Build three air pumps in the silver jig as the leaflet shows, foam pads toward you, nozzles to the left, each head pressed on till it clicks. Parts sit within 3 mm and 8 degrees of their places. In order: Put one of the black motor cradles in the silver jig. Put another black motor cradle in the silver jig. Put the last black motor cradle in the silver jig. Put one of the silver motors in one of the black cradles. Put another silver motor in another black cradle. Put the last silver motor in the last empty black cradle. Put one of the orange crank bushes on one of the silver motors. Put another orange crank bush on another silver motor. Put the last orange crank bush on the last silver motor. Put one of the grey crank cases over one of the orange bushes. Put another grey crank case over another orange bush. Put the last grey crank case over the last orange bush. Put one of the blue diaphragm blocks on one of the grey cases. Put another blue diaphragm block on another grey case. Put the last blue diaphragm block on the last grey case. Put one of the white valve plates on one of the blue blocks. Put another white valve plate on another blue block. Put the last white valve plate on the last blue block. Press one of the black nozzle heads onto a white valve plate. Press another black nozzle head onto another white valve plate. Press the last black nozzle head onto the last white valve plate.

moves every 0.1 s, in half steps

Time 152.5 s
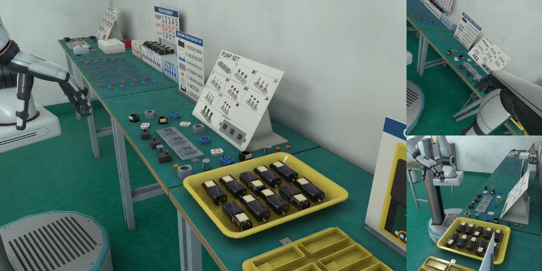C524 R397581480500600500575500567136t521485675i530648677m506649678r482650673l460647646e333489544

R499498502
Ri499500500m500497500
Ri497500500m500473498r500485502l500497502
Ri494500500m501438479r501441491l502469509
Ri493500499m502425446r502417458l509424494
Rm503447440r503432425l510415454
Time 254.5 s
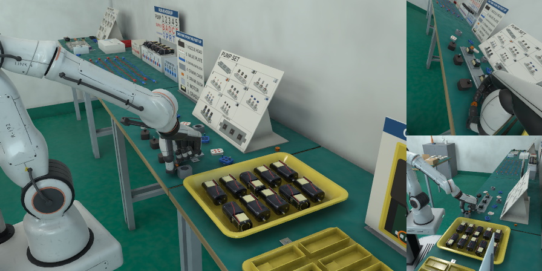C524 R477638505500600501532499595002t525550655i526585657m509562605r486557594l470556585e387528434

Rt500498500i499500500
Rt500500499i500498499m500500499r500500498l500500499
Rt500503498i500496498m500500495r500500496l500500496
Rt501505498i501496498r500500496l501501496
R500500500m500500495r500500496l501501496
Ri500496499m500500496r500500496l501501496
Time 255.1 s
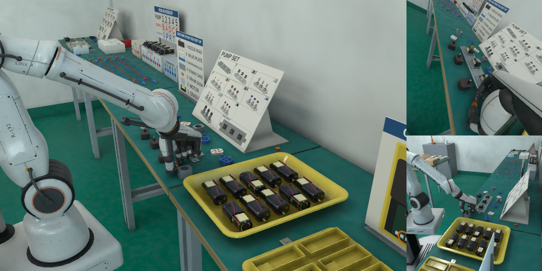C524 R477638505500600500532500595001t525550654i526583656m509562600r486557589l470557580e388528434

Rt500502499i500498500m500500496r500500496
Rm500500496r500501496l500501497
Rm500501496r499501497
R500496500m500501498r499502498
R501480502500502500500
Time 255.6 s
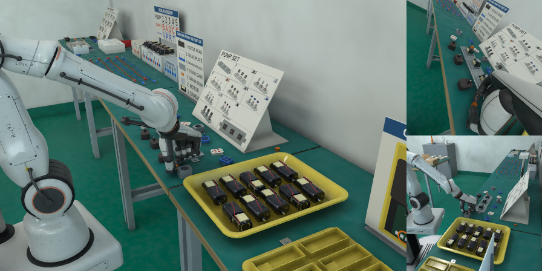C524 R477638505500600500532500595002t525550654i526583657m509563594r486558584l470558576e388528434

R504462507499504502500
R509444528499508504500
R511438549498516506500m500500501
R505446560496524505500t500503499i500497498m499500500
R500460563497528503500m500500498r500501498l500500499
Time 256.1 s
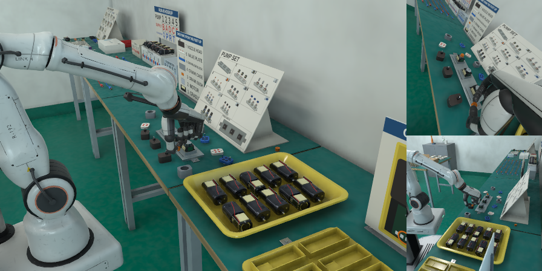C524 R478625514496600498544503590002t525550654i526583656m509563594r486559584l469558576e388528431

R497472560500528500500t501504499i501496498m500501497r500501497l500501498
R496480557503530497500t501505498i501496498m501501497r500501497l500501497
R496488551503528497500i501495498m500501497r500502498
R494492548501526496500t500505498r499502498
R495496546501526496500
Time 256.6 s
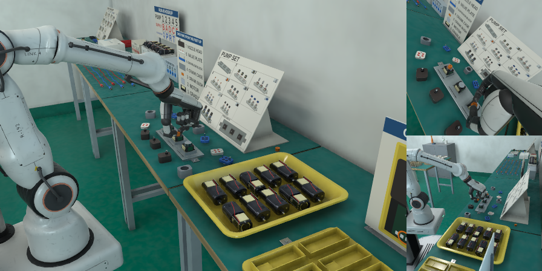C524 R478620529497600499566503575002t525550654i526582656m509564590r486561580l469559573e393527430

R495498546503526497500
R495498544502526499500
R495500544501526498500
R495500546501526496500
R495502546503526497500
